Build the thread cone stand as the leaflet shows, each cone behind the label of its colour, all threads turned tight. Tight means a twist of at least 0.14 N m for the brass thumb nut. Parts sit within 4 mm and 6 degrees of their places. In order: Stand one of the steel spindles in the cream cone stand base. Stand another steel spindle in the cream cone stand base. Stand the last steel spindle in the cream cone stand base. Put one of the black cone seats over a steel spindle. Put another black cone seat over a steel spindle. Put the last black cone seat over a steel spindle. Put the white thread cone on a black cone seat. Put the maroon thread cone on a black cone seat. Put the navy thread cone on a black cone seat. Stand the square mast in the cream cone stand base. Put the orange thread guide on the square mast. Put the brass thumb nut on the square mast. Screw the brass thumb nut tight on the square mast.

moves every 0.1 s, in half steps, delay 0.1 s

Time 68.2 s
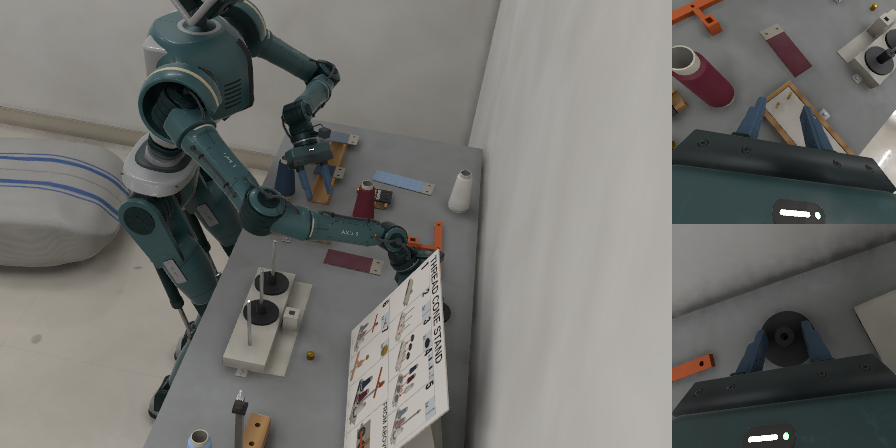C537 R589813599561578484473501404048e484751597 L516795675534572440413500451048e514765781

R500500500500500500460
R500500500500500500463
hold
R500500500
R496488499
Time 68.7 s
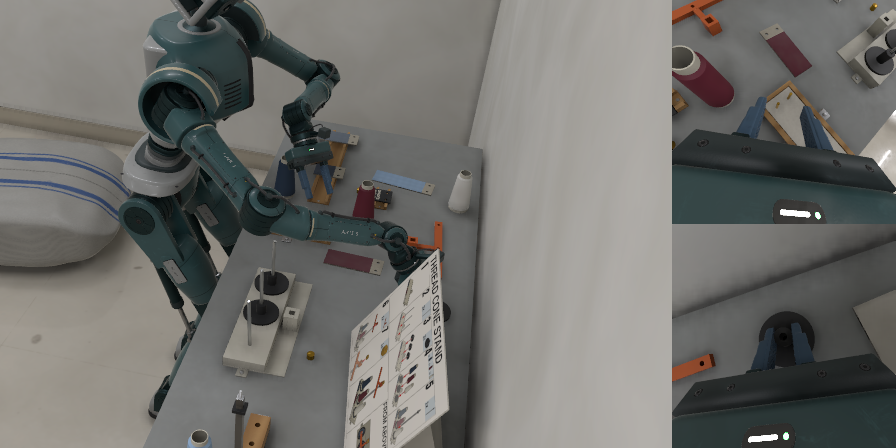C537 R589813599561578484473501404022e484751596 L516795675534572440413500451048e514765781

R487464497500502500500
R464444494500506500500
R434442494500510500500
R412446489500512500500
R402452489500512500500
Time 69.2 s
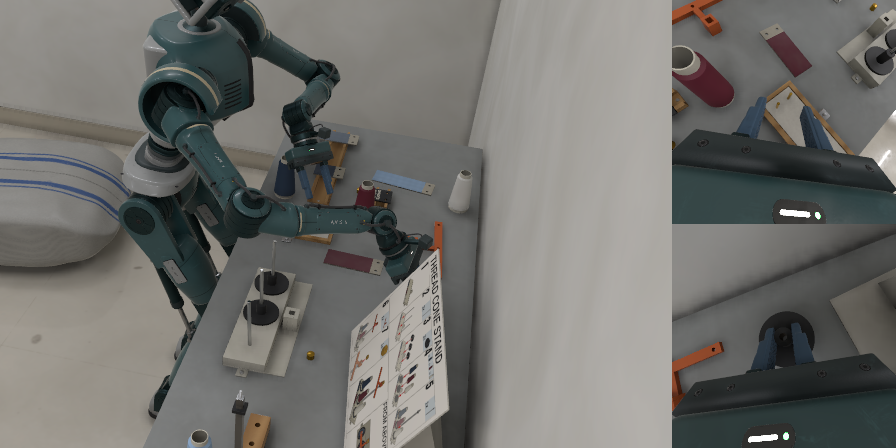C537 R578802598560578481468501405022e477747588 L516795675534572440413500451048e514765781

R399458490500512500500
R398462491500512500500
R399462487502514501500
R398462481502514501500
R399464477500512503500
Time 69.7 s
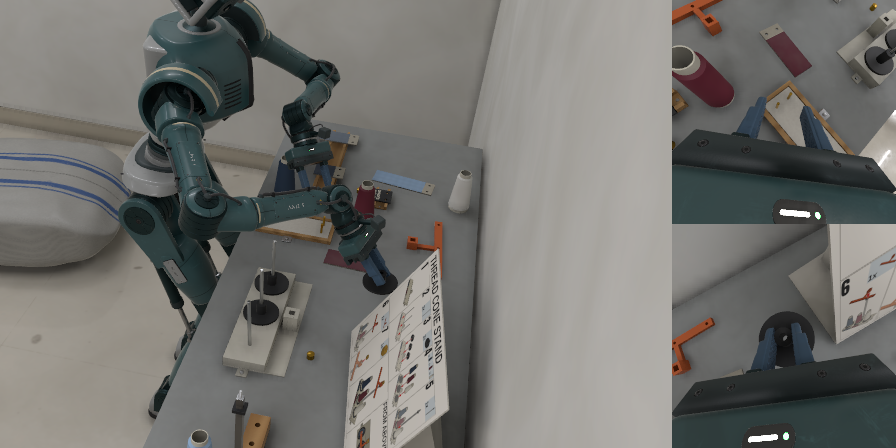C537 R551790595558577474458502409022e456740575 L516795675534572440413500451048e514765781

R400462472499512502500
R402462466500514500500
R401462461502514501500
R406462455500514503500
R408462449500514503500
